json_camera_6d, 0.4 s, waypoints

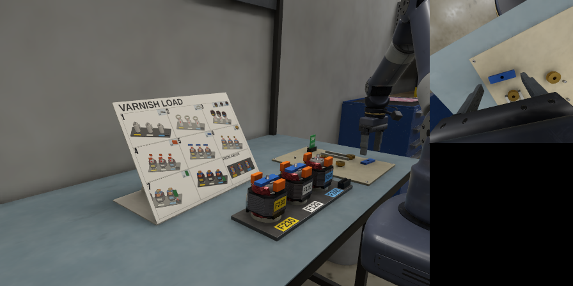R 564 24 1047, 1 97 24, -81 15 -56, 84. Base. Camera 331, 0 -97 -25
{"arm": {"position": [0.564, 0.024, 1.047], "rotation": [0.583, 0.195, -0.789, -0.812, 0.146, -0.565], "gripper": 0.084}, "base": [0.000, 0.000, 0.000]}

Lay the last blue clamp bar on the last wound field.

{"arm": {"position": [0.561, 0.060, 1.056], "rotation": [0.590, 0.203, -0.781, -0.807, 0.142, -0.573], "gripper": 0.084}, "base": [0.000, 0.000, 0.000]}
